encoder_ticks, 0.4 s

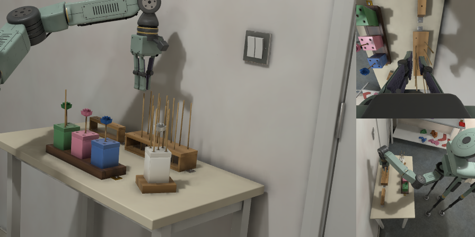R joints -44 114 79 81 67 104 48, 764 -4 222, 0 0 -100, 100 1 0, 15. Torso joints 617. Base. Camera -317 -1263 520, 68 69 -23, 72 -68 8
1544,3351,2951,2967,2809,3226,2590,15,617,0,0,2048

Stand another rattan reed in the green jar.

1533,3331,2962,2999,2823,3202,2579,15,617,0,0,2048
